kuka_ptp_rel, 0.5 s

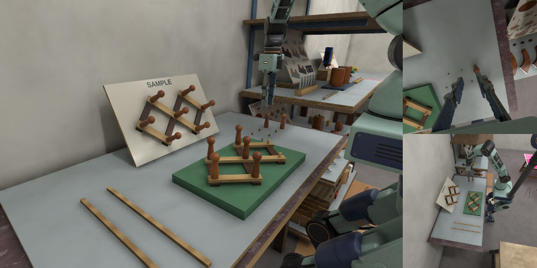R joints -12 36 -45 108 33 50 -50, 458 -181 858, 0 0 -100, 1 -100 0, 38. Torso joints 291. Base. Camera 25 705 1073, 63 -69 -36, -74 -67 0

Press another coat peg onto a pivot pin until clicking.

PTP_REL {A1 5.00, A2 3.99, A3 2.75, A4 -2.05, A5 2.60, A6 -1.70, A7 -3.70}
